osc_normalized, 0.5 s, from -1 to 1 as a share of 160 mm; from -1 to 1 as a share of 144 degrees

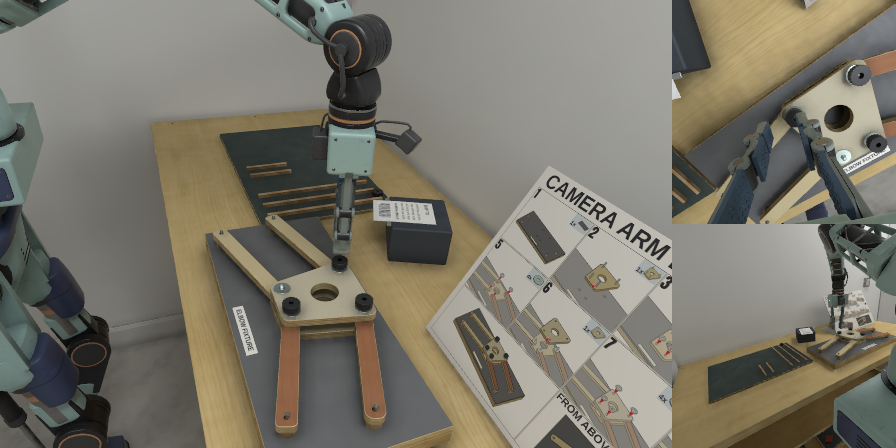R 553 -320 128, -1 1 -100, -35 -94 0, 32. Base. Camera 302 -897 541, 33 78 -53, 93 -36 5

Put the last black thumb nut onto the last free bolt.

[0.130, 0.270, 0.008, 0.003, 0.013, 0.142, 0.54, 0.000, 0.000, 0.000]
